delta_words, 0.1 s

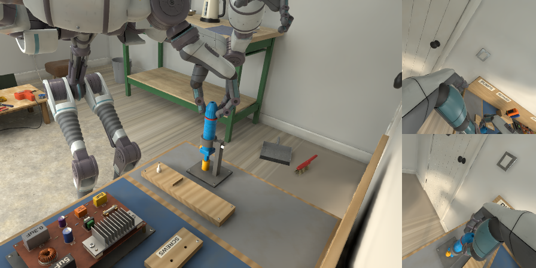R 50 290 636, 0 100 0, 99 0 -14, 23, tips 21 36 153, 34 79 155, 9 80 154. L 183 86 869, -42 40 -81, -90 -27 33, 119, tips 21 14 152, 30 -130 154, 6 -130 154. Camera 488, 4 50 86, 100 -8 0

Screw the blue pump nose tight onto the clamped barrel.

R right 1 cw 20 close 15t502518495i498490497m500493497 L down 1 near 1 tipaway 0
